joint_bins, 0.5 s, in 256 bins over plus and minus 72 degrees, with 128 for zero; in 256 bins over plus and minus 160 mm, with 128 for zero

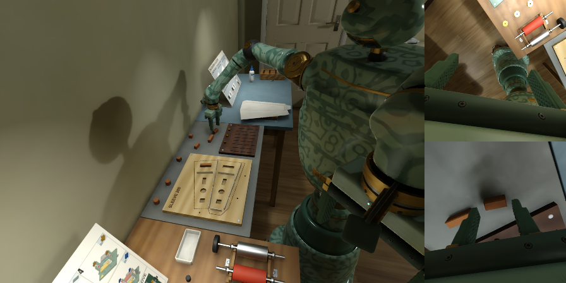R joints 44 96 -85 82 119 -52 53, 244 -652 45, 0 0 -100, -86 -51 0, 52. L joints 140 50 -113 97 160 -123 85, 450 291 443, 0 0 -100, 0 -100 0, 110. Torso joints 354. Base. Camera 678 357 762, -30 -74 -60, -90 43 -8

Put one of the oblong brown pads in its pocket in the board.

126 124 126 124 128 133 125 120 128 128 128 128 128 128 128 255 128 128 128 128
